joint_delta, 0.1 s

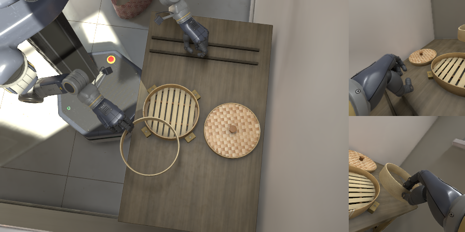R joints -1 -10 -35 136 -44 -67 30, 415 -108 171, 54 -5 -84, 84 -6 54, 1, tips 16 37 124, 25 54 125, 8 53 126, -10 43 56, -22 42 51. L joints 98 89 -120 125 0 -16 101, 430 265 137, 37 -35 -86, -93 -7 -37, 12, tips 17 -28 106, 18 -66 108, 6 -44 74, -10 -40 66, -21 -39 59. Torso joints 557. Base. Camera 707 -196 1463, -14 17 -98, 79 62 -1

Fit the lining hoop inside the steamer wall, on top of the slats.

R465568453520508431478499t502521491i497490496m497486491r500500500l501499501 L500500500500500500500501t500500500i500500500m500500500r500500500l500500500 B500500500
